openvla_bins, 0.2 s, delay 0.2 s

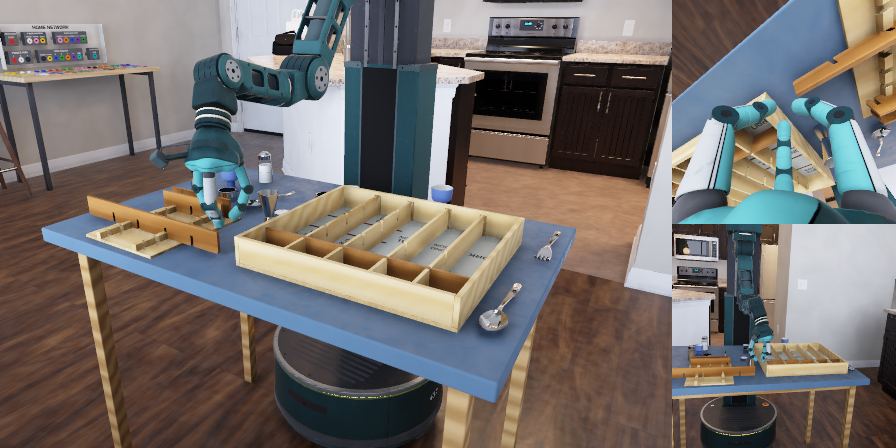R -205 -17 936, 1 90 44, 7 -44 89, 23, tips 0 -19 152, 17 10 153, -17 10 152. Base. Camera 415, 1 -93 -36

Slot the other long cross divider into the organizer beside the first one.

93 118 152 125 152 141 39 128 128 128 128 128 128 128 128 128 128 128 128
